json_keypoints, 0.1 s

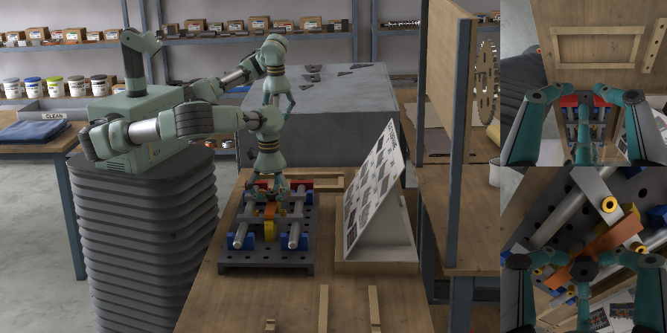R 463 20 129, 0 -1 -100, 79 61 0, 45, tips 0 -31 132, 27 15 132, -26 15 132. L 329 358 269, 0 0 -100, 64 76 0, 35, tips 0 26 147, 22 -13 147, -23 -13 147. Base. Camera 1242 -1465 867, -46 81 -35, 88 47 -7
{"right": {"points": [463.0, 20.9, 248.8, 437.6, -0.5, 129.0, 489.2, 39.5, 128.7], "thumb": [0.0, -30.6, 132.3], "index": [26.8, 15.4, 132.3], "middle": [-26.5, 15.1, 132.3]}, "left": {"points": [329.6, 357.9, 389.1, 347.2, 379.2, 269.1, 311.5, 336.9, 269.1], "thumb": [0.0, 25.6, 146.8], "index": [22.1, -13.1, 146.8], "middle": [-22.5, -12.7, 146.6]}, "base": [0.0, 0.0, 0.000]}

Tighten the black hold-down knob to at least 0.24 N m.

{"right": {"points": [463.3, 20.8, 249.1, 438.0, 0.3, 129.3, 489.2, 38.5, 128.9], "thumb": [0.0, -29.6, 132.3], "index": [25.3, 14.4, 132.2], "middle": [-25.0, 14.2, 132.4]}, "left": {"points": [329.7, 357.6, 389.2, 347.3, 379.1, 269.2, 311.5, 336.6, 269.2], "thumb": [0.0, 25.7, 146.8], "index": [21.3, -12.5, 146.8], "middle": [-22.3, -12.5, 146.5]}, "base": [0.0, 0.1, 0.000]}
